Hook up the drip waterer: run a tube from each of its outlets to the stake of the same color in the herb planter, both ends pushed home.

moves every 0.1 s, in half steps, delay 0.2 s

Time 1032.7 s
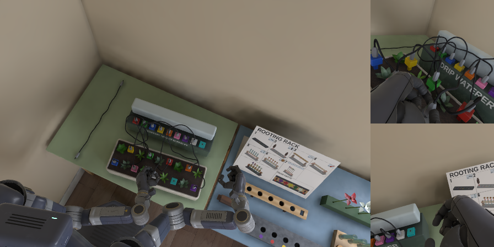C569 R564795305445563554570500571011t517528607i517566608m506543574r490540566l478539560e512807261 L491836313561560552567496426000t520463606i519442607m506455563r490456556l478458550e404823260

L493514491513508491500
L495512490506514503500
L499510492494512518500
L501512490503502508500t500482490
L497512488515494493500
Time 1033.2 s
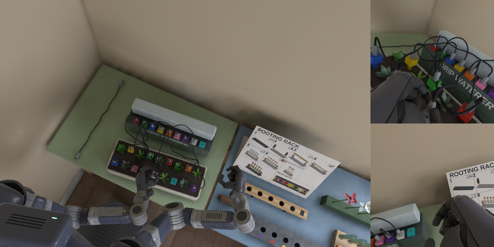C569 R564795305445563554570500571011t517528607i517566608m506543574r490540566l478539560e512807261 L491836313563558551566496425000t521463605i519442607m506455563r490456556l478458550e402824260

L497510490506494495500t499481488i504520487
L499510492492498501500
L499508494490500501500
hold
hold
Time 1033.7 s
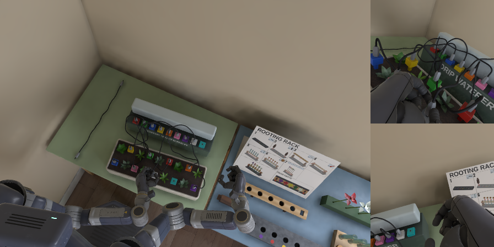C569 R564795305445563554570500571011t517528607i517566608m506543574r490540566l478539560e512807261 L491837312561558554567498426000t521463605i519442608m506455563r490456556l478458550e403823260

hold
hold
L501510492490496503500
L503510492486492505500
L501512492498498496500
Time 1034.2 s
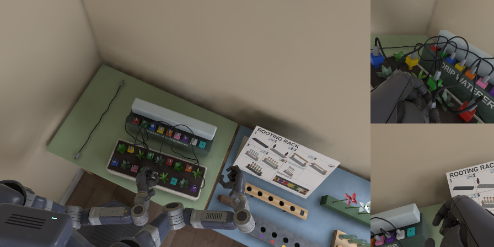C569 R564795305445563554570500571011t517528607i517566608m506543574r490540566l478539560e512807261 L491837312561560553568496426000t521462605i519442608m506455563r490456556l478458550e403823260

L497512490513508489500
L497510492506514503500
L499510494494514518500
L499512494503502508500
L495512492515492493500
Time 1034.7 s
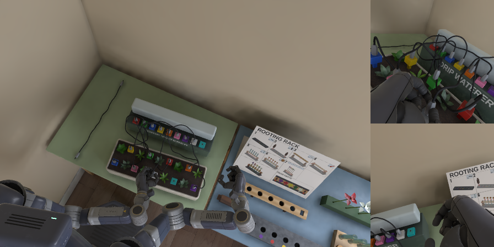C569 R564795305445563554570500571011t517528607i517566608m506543574r490540566l478539560e512807261 L491837312562560550565496424000t520462605i519441608m506455563r490456556l478458550e402823260

L495510492504494494500
L497510494490498501500
hold
L499510494
Lt501482489
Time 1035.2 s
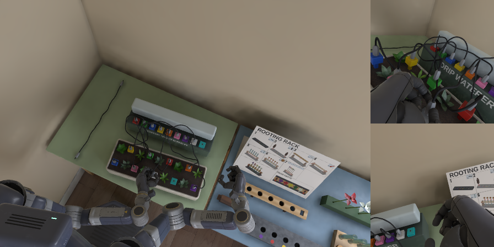C569 R564795305445563554570500571011t517528607i517566608m506543574r490540566l478539560e512807261 L491837312561559553567497426000t520462605i519441608m506455563r490456556l478458550e403823260

hold
Lt501486492i503516490
L499508494t500495498i501506497
L499506494t500501500i500500501
L499504494t500502500i500499500
L498498496t500503501i500498500
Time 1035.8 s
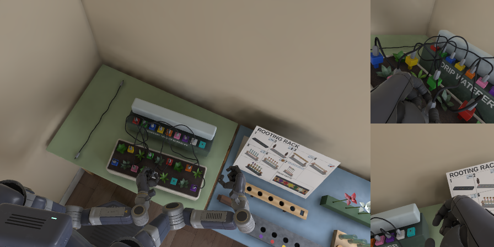C569 R564795305445563554570500571011t517528607i517566608m506543574r490540566l478539560e512807261 L491837312561559553567497426000t520462605i519441608m506455563r490456556l478458550e403823260

L496486500t500503501
L492474501t500502501
L490468503t500501499
L492470503t499500500i500499500m500501503r500501502l500501501e505498492
L494480501t498501500i499499500m500501506r500502506l501502505
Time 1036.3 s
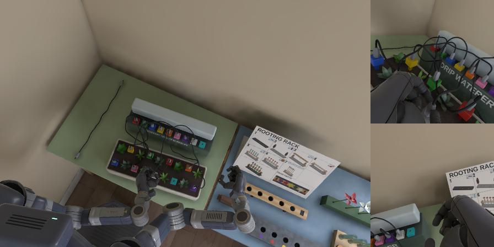C569 R564795305445563554570500571011t517528607i517566608m506543574r490540566l478539560e512807261 L491835312561560552567497426005t520466606i519438608m506455563r490456556l478458550e403823260

Lt498502501r500501504l500502504
L498498500t498502501m500500506r500503504l501502506
Lm500500506r500501504
Lt499496501i500505500m500501506r500501505l501501505
Lt500495500r500500504
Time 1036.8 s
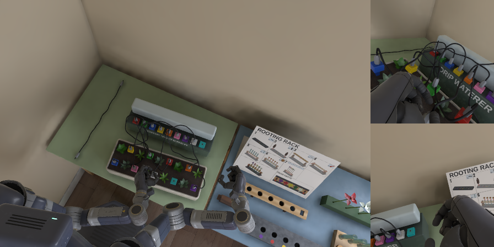C569 R564795305445563554570500571011t517528607i517566608m506543574r490540566l478539560e512807261 L490830312561560552567497426007t518468606i518437608m506456569r490458561l478460555e404823259

Li501506500
Li501506500
Li501506500
Lt500499500i501506499
Lt500498500i501505499
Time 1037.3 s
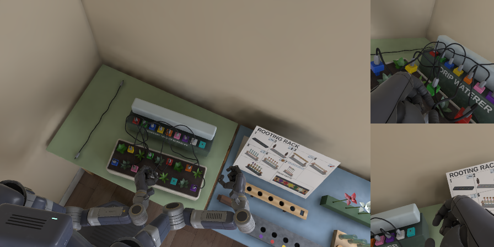C569 R564795305445563554570500571011t517528607i517566608m506543574r490540566l478539560e512807262 L490830312561560552567497426000t518464607i519443608m506457574r490460566l479461560e404823259

Lt500497500i501505498
Lt499496500i500505498
Lt499495500i500505498
Lt501489493i502511492m500500498r500500499l500499498
Lt503479485i505520483m500500497r500500497l501500497
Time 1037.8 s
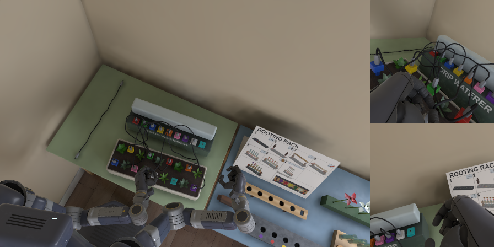C569 R564795305445563554570500571011t517528607i517566608m506543574r490540566l478539560e512807261 L490830312561560552567497426000t518462607i519448609m506457575r490460566l479461560e404823259

Lt504472476i507527473m500500497
Li507526474m500500497r500500497l501499497
Li507526475m500500497r500500497l501500497
Lt504473478m500500497
L498500500m500500497r500500497l500500498
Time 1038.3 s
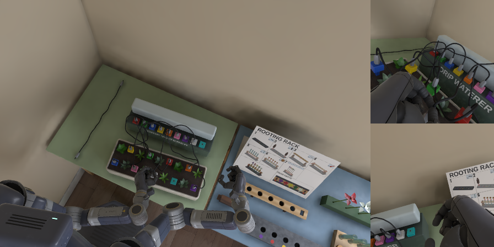C569 R564795305445563554570500571011t517528607i517566608m506543574r490540566l478539560e512807261 L490830312561560552567497426000t518460606i519449608m506457571r490460563l479461556e404823259

L498504498m500500497l500500498
L498508496498498500500t504473477m500500497r500499497l500500498
L496514496498490500500m500500497r500499497l500499498
L496520496500482500500m500500497
L496528496500496502500m500499498r500499498
